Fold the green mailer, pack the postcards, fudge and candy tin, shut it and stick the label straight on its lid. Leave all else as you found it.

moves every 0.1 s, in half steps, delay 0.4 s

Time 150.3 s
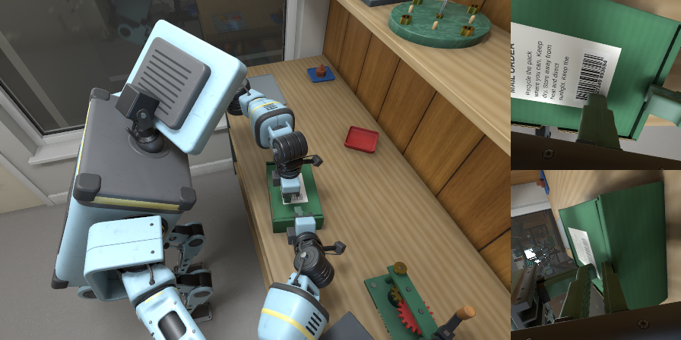C550 R523683358496542591502591458014e480658246 L515685371501600493505492400000e480640443

L500506575
L512498555504498501500
L527488531
L553488511
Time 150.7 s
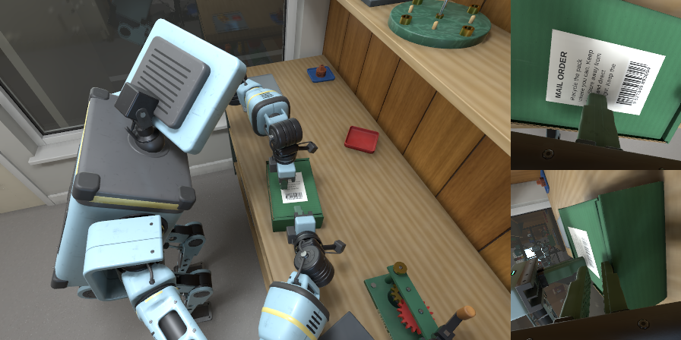C550 R523683359496541591502591459014e481658247 L514685385501600493505493400000e478639456

L566498503
L551512496498500502500
L527518486
L512512463496500499500
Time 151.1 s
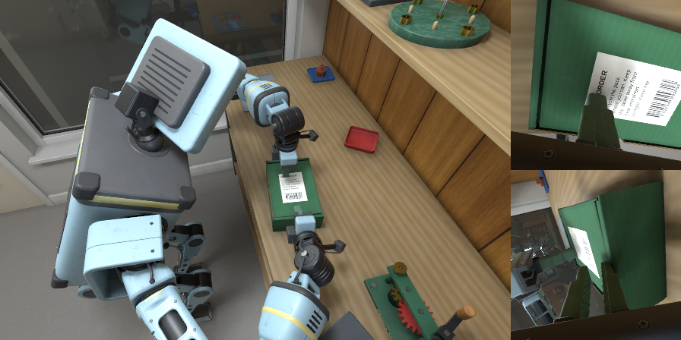C550 R523683359495542591502591459014e481658247 L518684395501600494505494400000e476639463

L508510436494500499500
L507510420494502499500
L503510415494502499500
L505510418492500501500
